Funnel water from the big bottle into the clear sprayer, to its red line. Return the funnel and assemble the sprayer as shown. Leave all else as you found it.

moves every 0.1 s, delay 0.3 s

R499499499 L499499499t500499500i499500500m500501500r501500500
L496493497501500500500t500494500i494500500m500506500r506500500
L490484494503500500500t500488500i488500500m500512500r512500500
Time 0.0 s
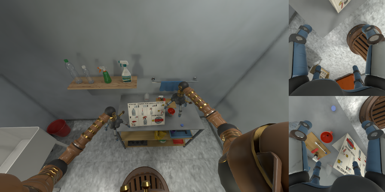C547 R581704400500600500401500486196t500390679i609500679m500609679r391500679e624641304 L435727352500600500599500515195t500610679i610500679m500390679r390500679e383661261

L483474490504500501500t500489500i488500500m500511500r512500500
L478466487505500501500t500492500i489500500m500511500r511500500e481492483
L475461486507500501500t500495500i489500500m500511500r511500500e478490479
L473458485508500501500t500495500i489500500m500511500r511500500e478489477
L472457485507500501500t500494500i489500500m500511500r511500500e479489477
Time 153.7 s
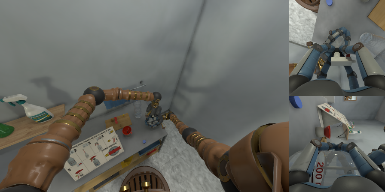C547 R505728367405498470480429567004t500482674i505496673m495505673r480501671e576662308 L521707372498600500401498486026t500523677i522500678m500477678r477500678e430600339

hold
hold
hold
hold
hold
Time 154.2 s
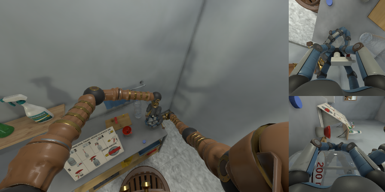C547 R505728367405498470480429567004t500482674i505496673m495505673r480501671e576662308 L521707372498600500401498486026t500523677i522500678m500477678r477500678e430600339

hold
hold
hold
hold
hold
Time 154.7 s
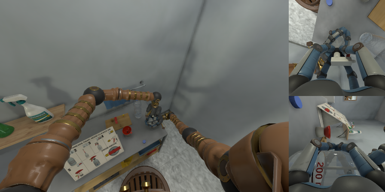C547 R505728367405498470480429567004t500482674i505496673m495505673r480501671e576662308 L521707372498600500401498486026t500523677i522500678m500477678r477500678e430600339

hold
hold
hold
hold
hold
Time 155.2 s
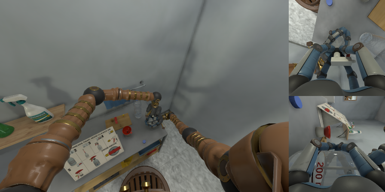C547 R505728367405498470480429567004t500482674i505496673m495505673r480501671e576662308 L521707372498600500401498486026t500523677i522500678m500477678r477500678e430600339

hold
hold
hold
hold
hold
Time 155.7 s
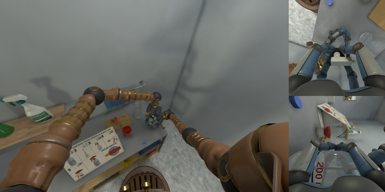C547 R505728367405498470480429567004t500482674i505496673m495505673r480501671e576662308 L521707372498600500401498486026t500523677i522500678m500477678r477500678e430600339

hold
hold
hold
hold
hold
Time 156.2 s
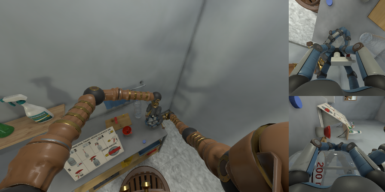C547 R505728367405498470480429567004t500482674i505496673m495505673r480501671e576662308 L521707372498600500401498486026t500523677i522500678m500477678r477500678e430600339

hold
hold
hold
hold
Lt499482490i475501485m500527484
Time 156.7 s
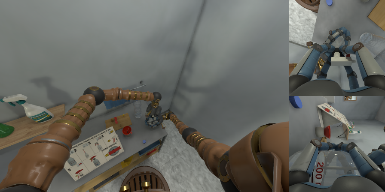C547 R505728367405498470480429567004t500482674i505496673m495505673r480501671e576662308 L521707372498600500401498486026t500523677i522500678m500477678r477500678e430600339

hold
hold
hold
hold
hold
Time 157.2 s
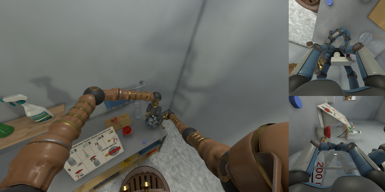C547 R505728367405498470480429567004t500482674i505496673m495505673r480501671e576662308 L521707372498600500401498486026t500523677i522500678m500477678r477500678e430600339

hold
hold
hold
hold
hold
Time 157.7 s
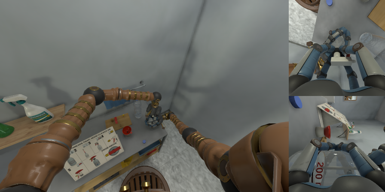C547 R505728367405498470480429567004t500482674i505496673m495505673r480501671e576662308 L521707372498600500401498486026t500523677i522500678m500477678r477500678e430600339

hold
hold
hold
hold
hold
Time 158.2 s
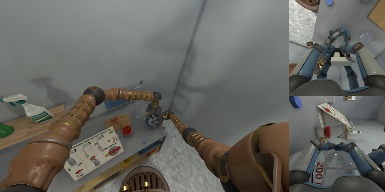C547 R505728367405498470480429567004t500482674i505496673m495505673r480501671e576662308 L521707372498600500401498486026t500523677i522500678m500477678r477500678e430600339

hold
hold
hold
hold
hold
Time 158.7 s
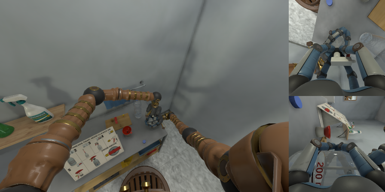C547 R505728367405498470480429567004t500482674i505496673m495505673r480501671e576662308 L521707372498600500401498486026t500523677i522500678m500477678r477500678e430600339

hold
hold
hold
hold
L499500499500509500500t499475484i466501477m500536475r534500478
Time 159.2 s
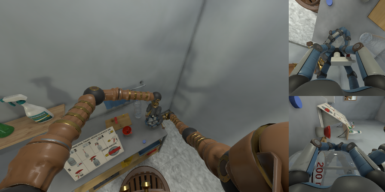C547 R505728367405498470480429567004t500482674i505496673m495505673r480501671e576662308 L521707372498600500401498486026t500523677i522500678m500477678r477500678e430600339

L499500499500518500500t499474483i464501475m500538473r536500476
L499500499500520500500t499473482i463501474
L499500499500520500500t499474482m499538472r536500476e503496501
L498500499500521500500
L498500499500521500500
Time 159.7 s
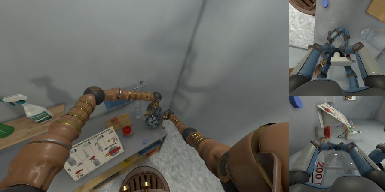C547 R505728367405498470480429567004t500482674i505496673m495505673r480501671e576662308 L521707372498600500400498503025t500523677i522501678m500478678r477500678e430600339

L498500499499520500500
L499500499499520500500e503497501
L499500499500521500500
L499500499500521500500
L499500499500520500500
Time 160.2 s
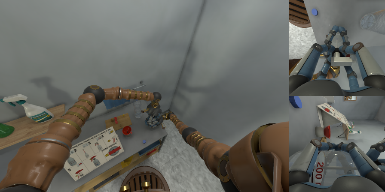C547 R505728367405498470480429567004t500482674i505496673m495505673r480501671e576662308 L521707372498600500409498541025t500522677i522500677m500478678r477500678e431598339

L498500499500520500500e504497501
L498500499500521500500
L499500499500521500500
L499500499500520500500
L499500499500520500500
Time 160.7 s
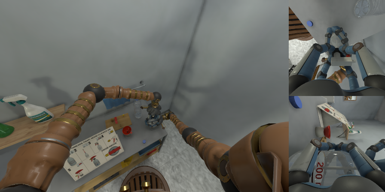C547 R505728367405498470480429567004t500482674i505496673m495505673r480501671e576662308 L521707372498600500432499573025t500523677i522500677m500478677r477500678e431596340

L499500499500520500500e504497501
L499500499500520500500
L499500499500521500500
L499500499500521500500
L499500499500520500500
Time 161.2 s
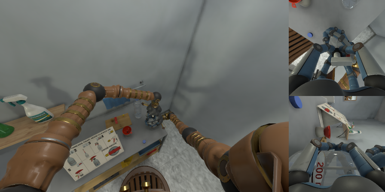C547 R505728367405498470480429567004t500482674i505496673m495505673r480502671e576662308 L521707372498600500465499593025t500523677i522500677m500478677r477500678e432594340

L499500499500520500500e502499500
L499500499500521499500
L499500499500521499500e503498501
L499500498500520500500t499474483m500538473r537500475
L499500498500520500500
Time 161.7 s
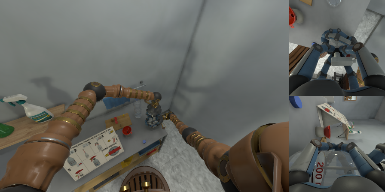C547 R505728367405498470480429567004t500482674i505496673m495505673r480502671e576662308 L521708372498600500503500600025t500523677i522500677m500478677r477500678e433593341

L499500499500520500500
L499500499500520500500
L499500499500521499500e503498501
L499500499500521499500
L499500499500520500500
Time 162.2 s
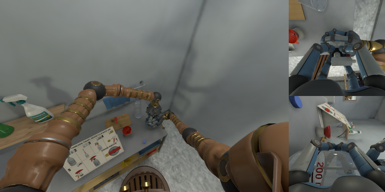C547 R505728367405498470480429567004t500482674i505496673m495505673r480502671e576662307 L521708372497600500541501591025t500523677i522500677m500478677r477500678e433592341

L499500498500520500500
L499500498500521499500
L499500499500519499500
L499500499500512500500e503499500
hold
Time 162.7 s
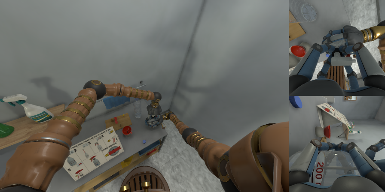C547 R505728367405498470480429567004t500482674i505496673m495505673r480502671e577662307 L521707372498600500573502568025t500523677i522500677m500478677r477500678e434591341

hold
hold
L499500498
hold
hold
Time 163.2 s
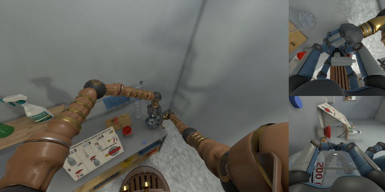C547 R505728367405498470480429567004t500482674i505496673m495505673r480502671e576662307 L521708372498600500582502557025t500523677i522500677m500478677r477500677e434590342

hold
hold
hold
Lt499474483
Lt499474483
